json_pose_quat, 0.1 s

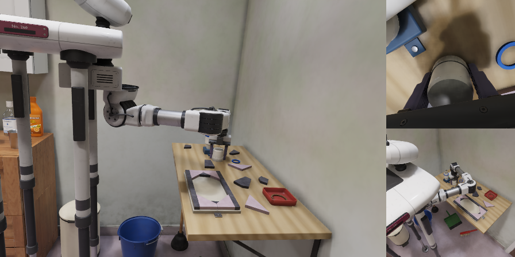R 735 125 18, -1 -1 -100, 92 -40 0, 59. Base. Camera 233 -1011 463, 29 93 -24, 96 -27 9
{"arm": {"position": [0.735, 0.125, 0.018], "rotation": [0.001, 0.836, 0.549, -0.004], "gripper": 0.059}, "base": [0.000, 0.000, 0.000]}

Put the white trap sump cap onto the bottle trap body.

{"arm": {"rotation": [0.000, 0.835, 0.549, -0.003], "gripper": 0.048}}
